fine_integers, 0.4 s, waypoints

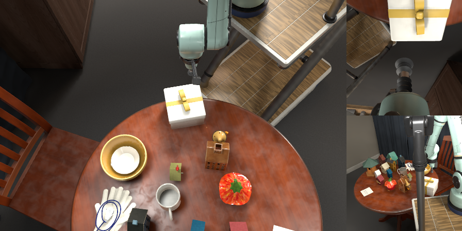R 632 35 236, 1 0 -100, 94 -33 1, 40. Camera 1032 474 1264, -22 -32 -92, -74 67 -6
63201,3543,23552,25579,18169,89,4000

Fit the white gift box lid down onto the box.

62677,3415,24648,25586,18187,37,4000
